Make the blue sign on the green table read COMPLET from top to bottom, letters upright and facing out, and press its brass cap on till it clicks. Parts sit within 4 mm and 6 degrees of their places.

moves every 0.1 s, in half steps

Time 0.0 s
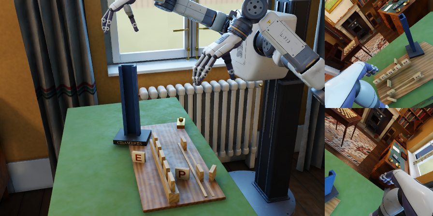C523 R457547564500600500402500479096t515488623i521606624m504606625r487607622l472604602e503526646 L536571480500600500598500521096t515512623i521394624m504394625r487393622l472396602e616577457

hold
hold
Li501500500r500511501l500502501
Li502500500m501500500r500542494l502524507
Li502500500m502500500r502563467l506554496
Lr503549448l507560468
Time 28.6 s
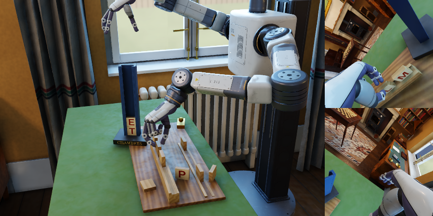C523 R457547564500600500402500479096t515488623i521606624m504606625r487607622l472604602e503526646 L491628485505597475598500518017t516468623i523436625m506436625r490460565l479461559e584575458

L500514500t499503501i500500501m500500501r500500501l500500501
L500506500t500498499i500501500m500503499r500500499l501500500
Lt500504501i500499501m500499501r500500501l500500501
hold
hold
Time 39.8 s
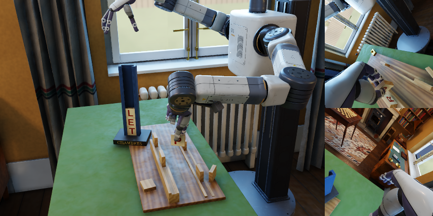C523 R457547564500600500402500479096t515488623i521606624m504606625r487607622l472604602e503526646 L506611471475597506475500403007t515464624i524442625m507442625r491460559l479460553e587573458

L475402571500496500500r499499497l500499498e478476502
L467406573
L459412574500496500500
L453416575r500499499l500499499
L447420575502496502500
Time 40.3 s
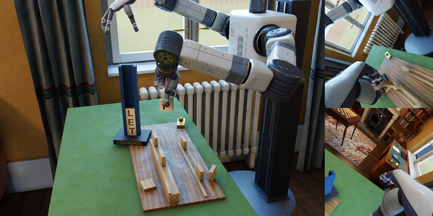C523 R457547564500600500402500479096t515488623i521606624m504606625r487607622l472604602e503526645 L497589489475597505477499403007t515464624i524442625m507442625r490458557l478459551e577568460

L441424576
L437428576500496500500r500498499
L433430579500496500500e416464542
L433432577e420460546
L433434575500498502500e421456554
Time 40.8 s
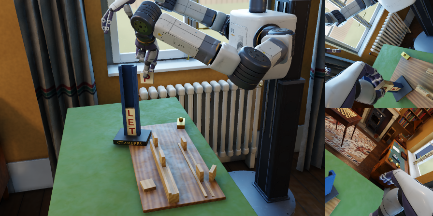C523 R457547564500600500402500479096t515488623i521606624m504606625r487607622l472604602e503526646 L481572507475597505480500402007t515464624i524442625m507442625r490457556l478458551e558561469

L431434575500496500500e424456562
L433438573e430450565
L438446568e438458566
L449462559500498502500e449466557
L466486539
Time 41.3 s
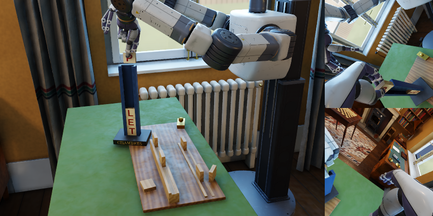C523 R457547564500600500402500479096t515488623i521606624m504606625r487607622l472604602e503526645 L467559524475597505482500402007t515464624i524442625m507442625r490457556l478458551e541551484

L478504522500498502500
L491512507
hold
hold
hold
L500502500502500500500
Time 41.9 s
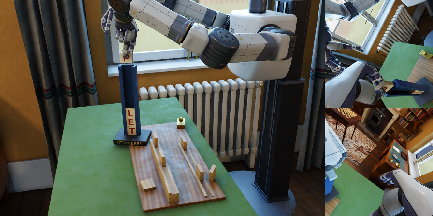C523 R457547564500600500402500479096t515488623i521606624m504606625r487607622l472604602e503526645 L465561525475597504483500401007t515464624i524442625m507442625r490457556l478458551e539551486

L500506500504500500500
L500512498506500499500
L500516498
L500518500
L500518502
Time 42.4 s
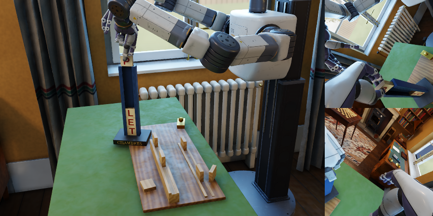C523 R457547564500600500402500479096t515488623i521606624m504606625r487607622l472604602e503526646 L465564525475597507483503402007t515464624i524442625m507442625r490457556l478458551e539553485

L500522502
L500522500
L500516500
hold
hold
hold
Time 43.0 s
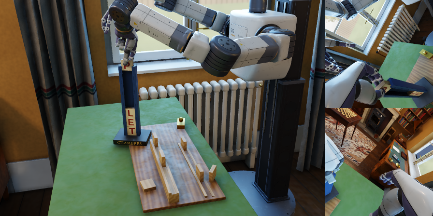C523 R457547564500600500402500479096t515488623i521606624m504606625r487607622l472604602e503526646 L465567526475597507483503402007t515464624i524442625m507442625r490457556l478458551e540556484

L500502500t501491497i499504498m499504498
Lt500499500i500500501m500501500
Lt500502500i500498500m500498500
Lt500504500i500496500m500496500
L500490498t500509499i500491499m500491499r500501502l500501501
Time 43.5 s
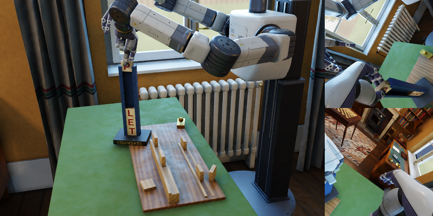C523 R457547564500600500402500479096t515488623i521606624m504606625r487607622l472604602e503526646 L465568526475597507483503402012t514467625i524440625m507440626r490457556l478458551e540556484

L499482494500496498500r500504504l501503503
L496486484500488500500t500505500i500496500r500501505l501502505
L495502472500476500500m500499500r500501503l500501503
L494520454500462500500i499500500r500499504l500500502
L494532440500452500500l500499503
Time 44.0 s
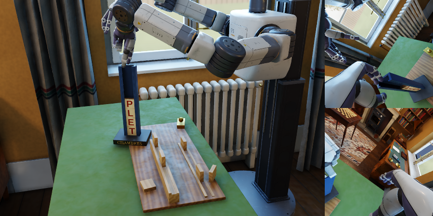C523 R457547564500600500402500479096t515488623i521606624m504606625r487607622l472604602e503526646 L464568519475597502502503400027t514474624i524433625m507432625r490459562l478461556e543556481

L494540434498446500500t501499500r500499503e553516449
L496542436498442500500r500500502l500500502
L503548445498440500500l500500501
L510552455500440500500r500501501l500500501
L515558464500440500500l501500501
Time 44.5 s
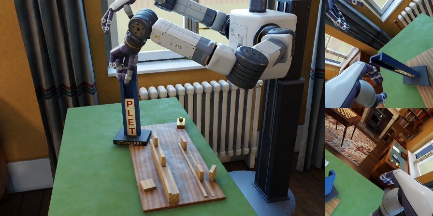C523 R457547564500600500402500479096t515488623i521606624m504606625r487607622l472604602e503526646 L464579505477597489549502413026t515474624i523433625m507432625r490459565l478460559e556561470

L521560472500440500500r500501501
L526564481498440500500
L531566487500440500500
L535568493500440500500
L538572496500438498500
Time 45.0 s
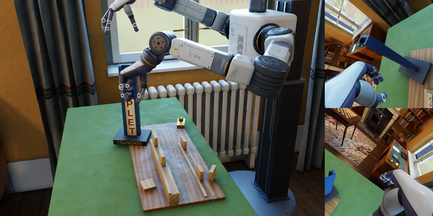C523 R457547564500600500402500479096t515488623i521606624m504606625r487607622l472604602e503526646 L472595500486597479585501447026t515474624i523433625m507432625r490460566l479460559e569566462

L540574500500438498500e527512489
L540572502500440500500e518514494
L542574502500440500500e512516497
L540572502500440500500
L536566503500444498500
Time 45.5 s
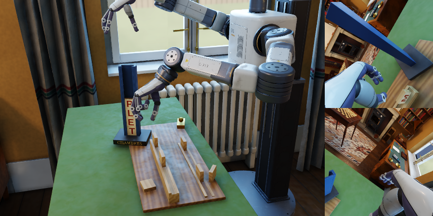C523 R457547564500600500402500479096t515488623i521606624m504606625r487607622l472604602e503526646 L482613500498597475600501495026t515474624i523433625m507432625r490460566l479461559e574570461

L534560503500450498500
L526546502500462500500
L518532500498474500500
L510516501498486500500
L502506502500494500500
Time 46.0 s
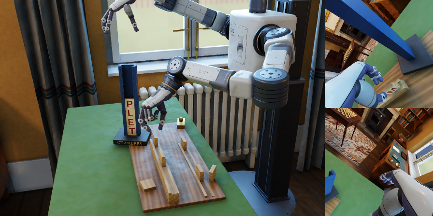C523 R457547564500600500402500479096t515488623i521606624m504606625r487607622l472604602e503526646 L487621501505597474598500519026t515474624i523433625m507432625r490460566l479461559e572575462

L500500500
hold
hold
L500510500t500498500
L500522498500502498500t500492498i500503499m500503499r500500499l500500499
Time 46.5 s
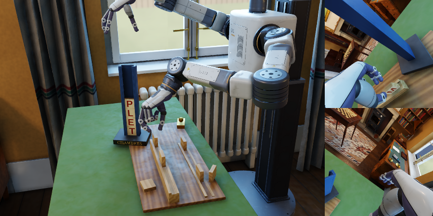C523 R457547564500600500402500479096t515488623i521606624m504606625r487607622l472604602e503526646 L487623501505597475598500520025t515472624i523433625m507433625r490460566l479461559e572575462

L502532498t500498500i500501500m500501500r499500500l500501500
L500532498t500493498i500503499m500503499r500500499l500500499
L500530498t500501501i500499501m500499501r500500501l500500501
L500524500t501495499i500502500m500502500r500500499l500500499
L500514500t500504501i500501501m500501501r500500501l500500501
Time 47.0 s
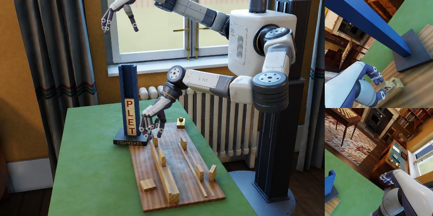C523 R457547564500600500402500479096t515488623i521606624m504606625r487607622l472604602e503526646 L488629500505597475598499519016t516466623i523435625m507435625r490460565l479461559e573577463

L500506500t500498500i500501500m500502500r499500500
Lt499504501m500500501r500500501
hold
hold
Lt500496500i500504500m500506499
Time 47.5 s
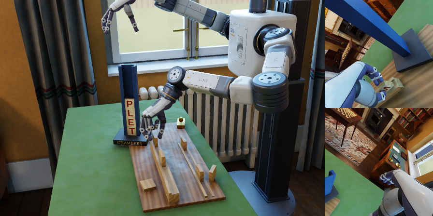C523 R457547564500600500402500479096t515488623i521606624m504606625r487607622l472604602e503526646 L487630500505597475598500519020t515470624i523436625m507436626r490460566l478461560e573578463

L500502500
Lt500495500i500504500m500506500
Lt500496500i500504500m500504500
Lt500501500i500504500m500499500
L500498500i500505500
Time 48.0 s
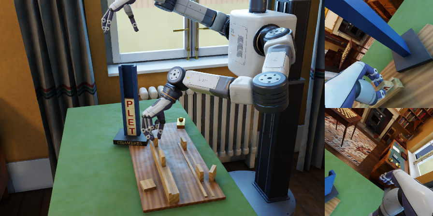C523 R457547564500600500402500479096t515488623i521606624m504606625r487607622l472604602e503526646 L487630500505597475598500519011t515467625i524442626m507441625r490460566l478461560e573578463

L500486500t501493498i500502499m499504499r500500499l500500499
L500468500500502500500t502485495i499503498m499508497r500500497l501500497
L492444501500514500500t502480493i499505497m499509496
L480426500500528500500t501483494i498507497r500500497l501499497e505466491
L468414499500542500500r500500497e503456492
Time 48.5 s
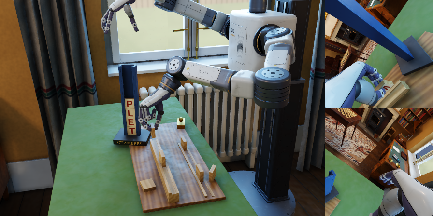C523 R457547564500600500402500479096t515488623i521606624m504606625r487607622l472604602e503526646 L485619500502597474600499507007t515464624i523441625m506442625r490460562l479460556e573574462

L464414497500552500500r500500497l500500498
L460416498500558500500r500500497l500500498
L458416498500562500500
L458416500500562500500r500499497l500499498
L458416500500562500500
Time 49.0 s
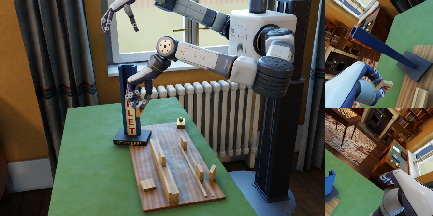C523 R457547564500600500402500479096t515488623i521606624m504606625r487607622l472604602e503526645 L475598500490597476591499459007t515464624i523441625m506443625r490459558l479459553e572566461

L460418502500562500500
L462418504500562500500r500499499l500499498
L467420509500562500500
L469422515500562500500
L474426525500562502500t500485495r499499499
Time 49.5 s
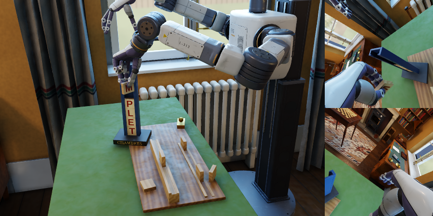C523 R457547564500600500402500479096t515488623i521606624m504606625r487607622l472604602e503526645 L466578502480597484559499419007t515464624i523441625m506443625r490458557l478458551e561561466

L479428532500562502500
L488434541500562500500e442464544
L495438551500562500500
L502444562500562500500
L507450570500560500500
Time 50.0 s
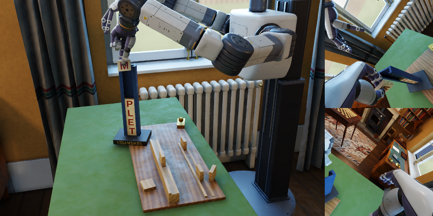C523 R457547564500600500402500479096t515488623i521606624m504606625r487607622l472604602e503525646 L464563515474596497510500401007t515464624i523441625m506442625r490458556l478458551e547553477

L508462564500550500500
L507476554500542500500
L505498536498528500500
L502512522500518500500
L501514508
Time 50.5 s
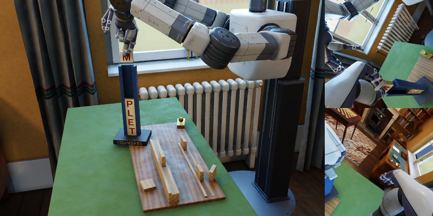C523 R457547564500600500402500479096t515488623i521606624m504606625r487607622l472604602e503526646 L465560525474596504483500401007t515464624i523441625m506442625r490458556l478458551e539550486

L500506502500502498500
hold
hold
hold
L498502500502502500500
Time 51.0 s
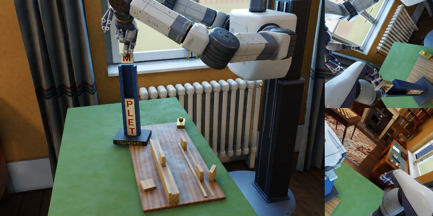C523 R457547564500600500402500479096t515488623i521606624m504606625r487607622l472604602e503526646 L465561525474597504483499402007t515464624i523441625m506442625r490458556l478458551e539551486

L498506498504506502500
L498510498504506502500
L500512498504504500500
L500516500502502500500
L500520500
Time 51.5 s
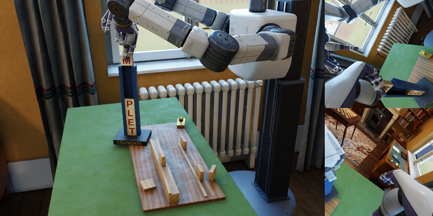C523 R457547564500600500402500479096t515488623i521606624m504606625r487607622l472604602e503526646 L465563525474596508479502402007t515464624i523441625m506442625r490458556l478458551e539553486

L500524500
L500526500
L500518500
Lt499485495m500509496r500499499
hold
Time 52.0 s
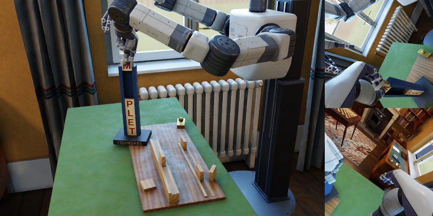C523 R457547564500600500402500479096t515488623i521606624m504606625r487607622l472604602e503526646 L465568525474596508479502402007t514464624i523442625m506442625r490457556l478458551e539556485

hold
L500502500t500492498i500504499m500505498
Lt501500500i500499500m499500500
Lt500502500i500497500m500498500
L500500500t500503500i500495500m500496500
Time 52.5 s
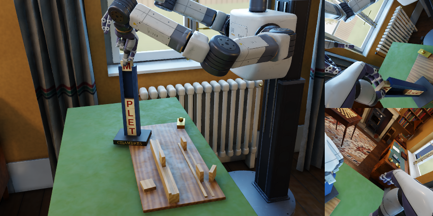C523 R457547564500600500402500479096t515488623i521606624m504606625r487607622l472604602e503526646 L465568525474596508479502402011t515467624i523440625m506441625r490457556l478458551e539556485

L500488500t500507500i500492501m500491500r500502502l500501501
L500474500t500507500i500494501r500503504l501503503e498476504
L500464500r500502506l501502505
L500466502i501499500
L500478502r500500502l500500502
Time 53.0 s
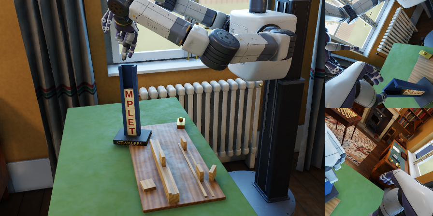C523 R457547564500600500402500479096t515488623i521606624m504606625r487607622l472604602e503526646 L465561525474596507479502402026t514474624i524433626m506432625r490460562l479461556e539551486

Lr500500502l500500502
L500500498m501500500r500500502
Lr500500502
Lr500500502l501500502
Lt501501500i500498500m500501499
Lt500509502i498488502m499509494l500500501
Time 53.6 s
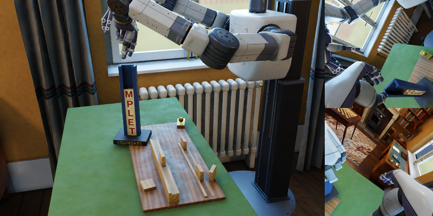C523 R457547564500600500402500479096t515488623i521606624m504606625r487607622l472604602e503526646 L465561525474596507479502402026t515474624i524432626m507433625r490460565l479461559e539551486

L500500500t500522502i497475502m498519478
Lt500531499i494471499m499523460r500500501
Lt501528497i495475496m502512460l501500501
Li495486496m501503475
Lt500508498i497494498m500500490
